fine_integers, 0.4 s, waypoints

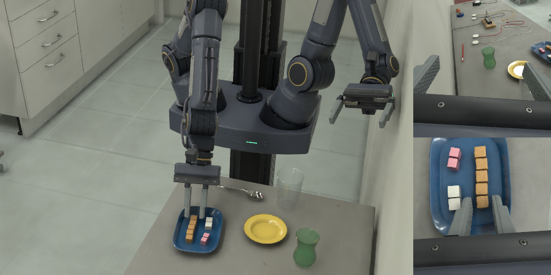R 577 14 24, 56 11 -82, 19 -98 0, 25. L 367 354 237, 96 -18 -21, -23 -95 -23, 110. Camera 1511 341 891, -80 -25 -55, -31 95 1
57723,1387,2449,-29307,-2877,-9223,2543,36710,35442,23731,-23660,5054,-19593,11000

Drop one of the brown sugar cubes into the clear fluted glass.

57817,1448,2365,-29297,-2881,-9228,2143,36711,35441,23723,-23643,5062,-19598,11000
